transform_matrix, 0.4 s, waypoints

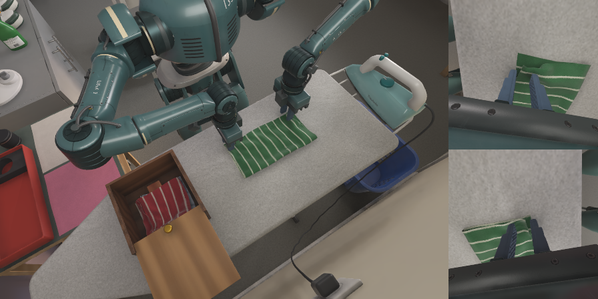R 347 -94 147, 5 0 -100, -100 6 -5, 24. L 359 122 146, 5 0 -100, 100 -5 5, 24. Base. Camera 660 -255 813, -40 19 -90, 52 85 -6
right matrix: -0.065 -0.996 0.055 0.347 -0.998 0.065 -0.002 -0.094 -0.002 -0.055 -0.998 0.147; gripper: 0.024
left matrix: 0.052 0.997 0.053 0.359 0.999 -0.052 0.004 0.122 0.007 0.053 -0.999 0.146; gripper: 0.024
base: 0.000 0.000 0.000

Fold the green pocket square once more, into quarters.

right matrix: -0.065 -0.996 0.054 0.347 -0.998 0.065 -0.002 -0.094 -0.001 -0.054 -0.999 0.170
left matrix: 0.317 0.948 0.013 0.377 0.948 -0.317 -0.002 0.126 0.002 0.013 -1.000 0.169; gripper: 0.034
